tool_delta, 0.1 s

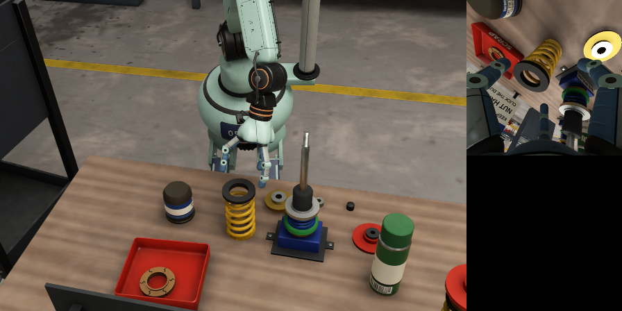R 0 921 1006, -22 92 -34, 98 21 -7, 116, tips 0 -66 146, 57 33 147, -57 33 147. Base. Camera 1097, -3 65 76, 100 4 0

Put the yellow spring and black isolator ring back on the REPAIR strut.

R500501504500500500501t500500500i500500500m500500500 B500500500
